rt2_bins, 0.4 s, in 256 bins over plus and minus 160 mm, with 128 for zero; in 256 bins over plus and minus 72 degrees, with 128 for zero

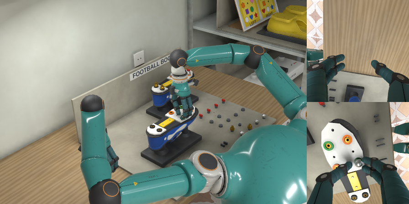R 475 52 173, -4 0 -100, -100 -5 4, 22, tips 0 -22 146, 12 18 147, -12 17 146. L 349 457 177, 0 -1 -100, 91 41 0, 62, tips 0 40 145, 12 -39 146, -12 -39 147. Base. Camera -741 850 1076, 76 -42 -50, -51 -86 -5

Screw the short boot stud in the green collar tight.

0 128 128 128 127 128 149 212 128 129 128 128 128 128 128 128 128 128 128 128 128 128 128 128 128 128 128 128 128 128 128 128 128 128 128 128
